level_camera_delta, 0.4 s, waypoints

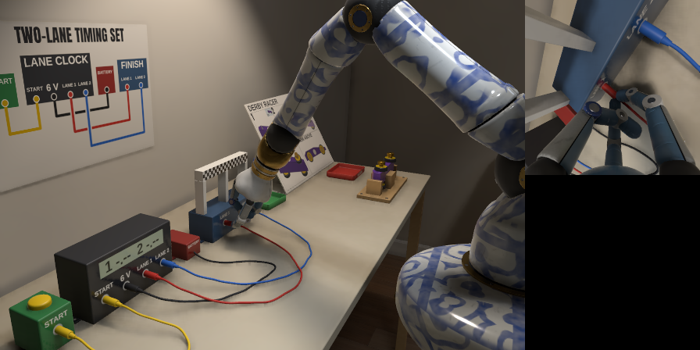R -64 427 997, -44 87 22, 78 49 -39, 20, tips 0 28 100, 8 10 145, -8 9 145. Base. Camera 475, 0 30 95, 100 -1 0

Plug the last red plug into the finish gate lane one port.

R509505495501500501480t500500501i491491494m510491493 B500500500
